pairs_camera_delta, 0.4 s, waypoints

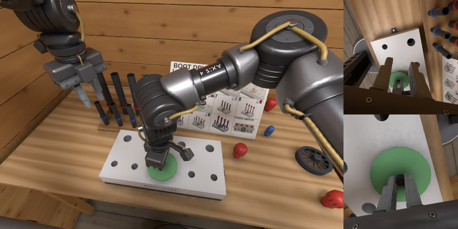R -33 163 502, 0 69 72, -29 69 -66, 14. L -216 -42 413, 0 68 73, 59 -59 55, 28. Base. Camera 578, 0 -69 -73

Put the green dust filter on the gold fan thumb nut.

R: position x=+2 y=+5 z=+4 grip=-14 | L: position x=+0 y=+0 z=+0 | base forward=+0 left=+0 turn_left=+0.0
